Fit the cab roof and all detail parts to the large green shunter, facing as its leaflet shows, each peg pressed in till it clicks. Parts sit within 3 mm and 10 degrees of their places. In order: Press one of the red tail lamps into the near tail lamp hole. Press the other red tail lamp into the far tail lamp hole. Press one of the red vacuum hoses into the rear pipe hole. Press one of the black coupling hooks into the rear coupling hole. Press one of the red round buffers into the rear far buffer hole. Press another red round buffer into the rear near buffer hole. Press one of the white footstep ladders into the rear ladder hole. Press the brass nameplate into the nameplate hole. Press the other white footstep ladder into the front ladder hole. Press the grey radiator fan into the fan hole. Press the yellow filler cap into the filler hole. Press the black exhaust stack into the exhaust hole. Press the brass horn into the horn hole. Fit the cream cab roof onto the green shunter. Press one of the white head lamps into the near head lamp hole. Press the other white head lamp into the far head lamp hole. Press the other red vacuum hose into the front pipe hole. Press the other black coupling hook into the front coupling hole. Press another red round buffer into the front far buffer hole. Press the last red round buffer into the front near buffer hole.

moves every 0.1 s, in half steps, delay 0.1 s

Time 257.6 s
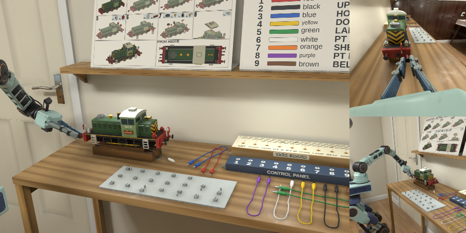C517 R389621594583533456462475411015e337547554

R511500495
R511500495
R514500495
R514500495
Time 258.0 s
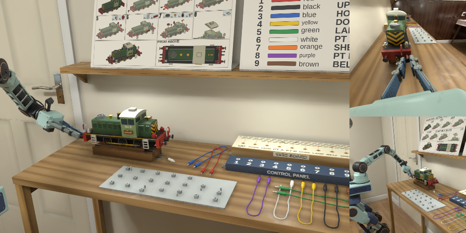C517 R391621593583533456463475411015e338546553

hold
hold
R511502495499500499500
R517500492
R523500489
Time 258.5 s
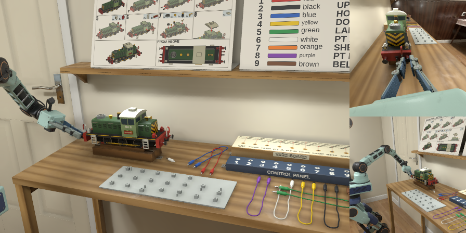C517 R393621592583533456463475411015e338545553

R526500490
hold
hold
R514502495
